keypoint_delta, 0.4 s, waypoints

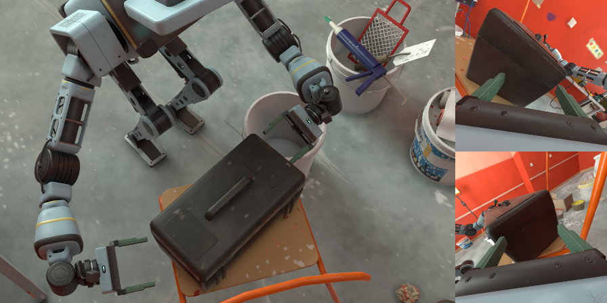R -220 1307 416, 96 13 24, 21 21 -95, 104. L 139 1318 765, -73 12 -67, -64 -45 62, 104. Camera 1975, -1 87 49, 100 1 0

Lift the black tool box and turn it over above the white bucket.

R520500515500500500500500500 L478505476499502500500502500
